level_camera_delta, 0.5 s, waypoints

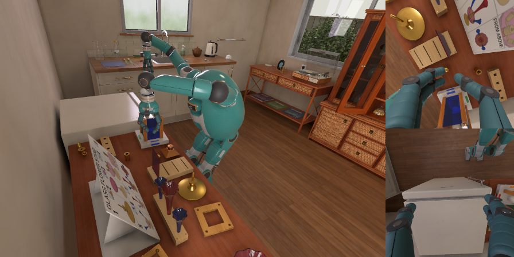R -311 408 1495, 0 100 0, 51 0 -86, 126, tips 0 -75 146, 12 74 147, -12 74 147. L -162 492 801, 4 100 -2, -100 4 -5, 16, tips 0 17 145, 12 -16 147, -12 -16 147. Base. Camera 737, 4 51 86, 100 -8 0

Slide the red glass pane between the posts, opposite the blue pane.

R500500500i500500500m500500500 L531558442501448505499t500500500i500500500m500499500 B500500500
